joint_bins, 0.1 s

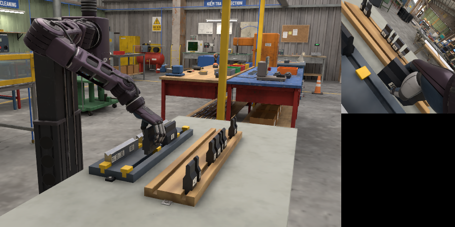R joints 70 92 -106 118 33 -33 63, 383 -378 88, 0 0 -100, 100 -6 0, 21, tips 12 23 104, 17 58 105, 3 55 105, -11 53 102, -23 53 92. Torso joints 774. Base. Camera 542 -1367 404, -10 97 -22, 99 11 2

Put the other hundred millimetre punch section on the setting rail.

125 127 125 129 117 129 138 19 128 128 128 128 128 128 128 128 128 128 128 128 128 128 128 128 128 128 128
